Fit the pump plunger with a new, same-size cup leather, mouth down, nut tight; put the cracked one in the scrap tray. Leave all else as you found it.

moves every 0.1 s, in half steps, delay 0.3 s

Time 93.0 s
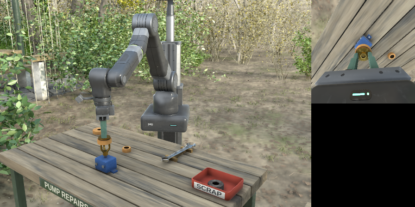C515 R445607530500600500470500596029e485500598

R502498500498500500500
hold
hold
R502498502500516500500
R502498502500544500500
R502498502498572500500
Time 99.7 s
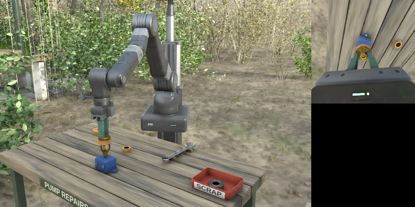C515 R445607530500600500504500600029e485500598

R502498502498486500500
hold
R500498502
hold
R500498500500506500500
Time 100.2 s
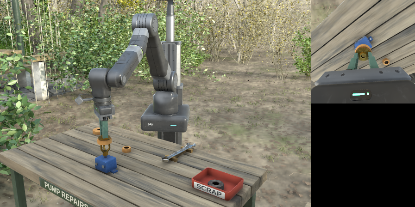C515 R445607530500600500459500591019e485500598

R500498500500530500500
R500498500500558500500
R500500500500586500500
R500500500500606500500
R500500500500614500500
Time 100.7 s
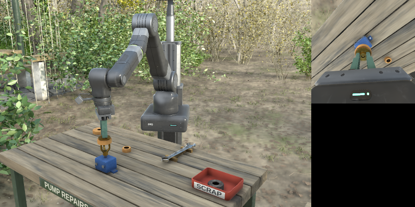C515 R445607530500600500480500598018e485500598

R500500500500616500500
R500500500500618500500
R500498500500618500500
R500498500500616500500
R500498500500616500500
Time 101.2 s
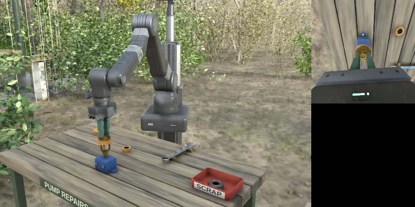C515 R445608530500600500574500568018e485500598

R500498500500616500500
R500498500500616500500
R500498500498616500500
R500498500498618500500
R500498500500618500500
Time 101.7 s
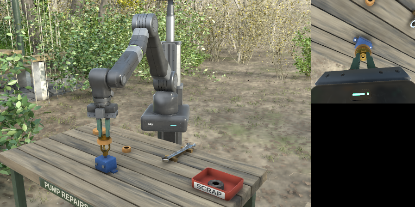C515 R445608530500600500595500468018e485500598

R500498500500616500500
R500498500498616500500
R500498500498614502500
R500498500500598500500
R500498500500578500500
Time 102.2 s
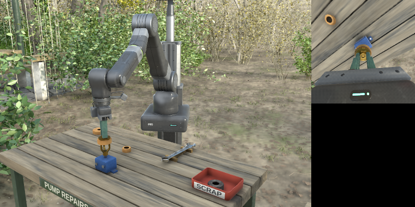C515 R445608530500600500516500401018e485500598

R500498500498562500500
R500498500498554502500
R500498500498550502500
R500498500500544500500
R502498500500530500500
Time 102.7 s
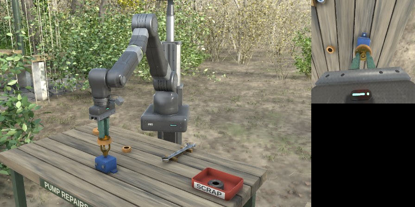C515 R445608530500600500448500414019e485500598

hold
hold
hold
hold
R500498500498502500512
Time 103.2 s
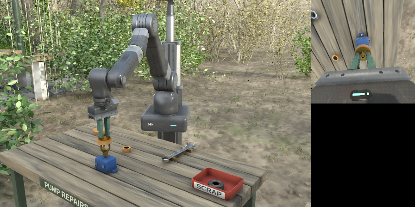C515 R445608530500600500432500426020e485500598

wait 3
R502500502500502500500
hold
R502496502
R500492502
R502484504
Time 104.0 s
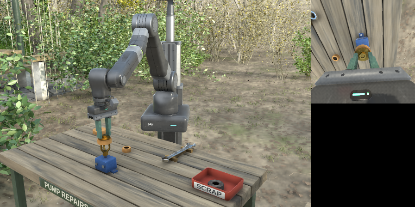C515 R445608530500600500432500427032e485500598

R506474504500498500500
R527468511502484498510
R557470523504464494500
R590486538503446488500
R610506545505432486500
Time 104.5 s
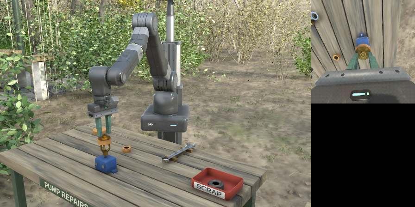C515 R446604530500600500433500426032e487498600

R620526549505426484500
R622536549503426482500
R618542551503428482500
R616546551503430482500
R614550549503432482500
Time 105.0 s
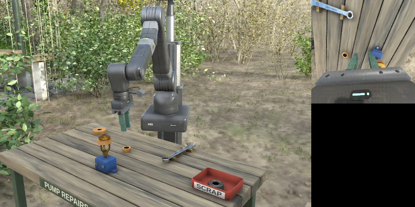C515 R473605541510599507485509402032e498491605

R612554547501432482500
R608556545501436482500
R598554544501444482500
R582550536501452484500
R563544529499462486500
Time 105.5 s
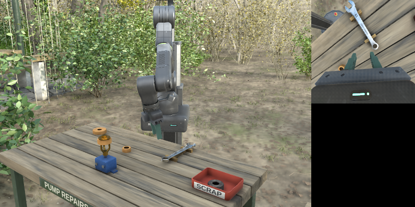C515 R504619554518597519549508413042e511493602

R545534520500474490500
R525522513500486494500
R512512505500494498500
R504506504
R500500502
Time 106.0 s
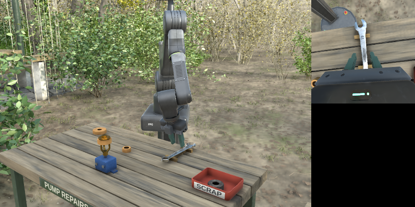C515 R522631561521594527578501437042e519498597

hold
hold
hold
hold
R500502502
R500508504
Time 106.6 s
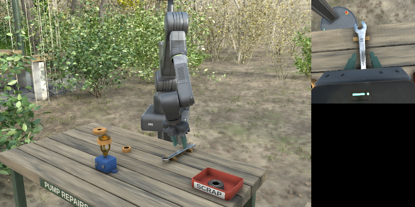C515 R523632562521594527579500438042e520499596

R500516506
R502522508500500498500
R502524510
R500524508
R500518506
R500510504
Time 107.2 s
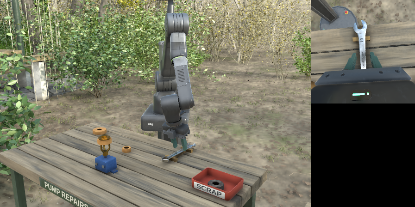C515 R524636563521594527579500438042e520502594

R500504504
R500500504
hold
hold
hold
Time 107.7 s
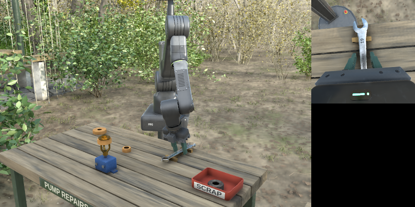C515 R524640564522594527579500438042e521503592

R500498502500500500460
R500498502500500500460
R500498502500500500460
R498500502500500500460
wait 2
R500498500
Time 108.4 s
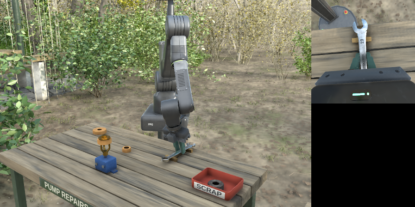C515 R524640564522594527579500438020e521503592

R500494500
R498486502
R496476502
R488460497498502500500
R471438489500506498500
R449422482500510498500
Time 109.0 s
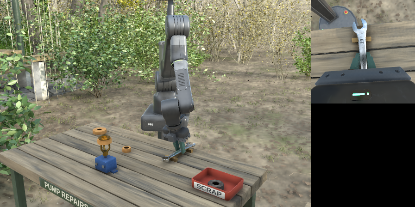C515 R524638564521594527579500438020e520502594

R427418473500512498500
R410420466500516498500
R402428462502518498500
R398436461502518500500
R396442461500518500500
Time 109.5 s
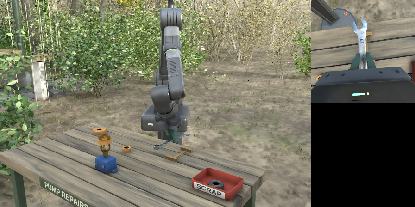C515 R511620558525594525573499432020e509493603

R392446461500518500500
R390452459500520500500
R390456457500520500500
R390462457500520500500
R388466457502520502500
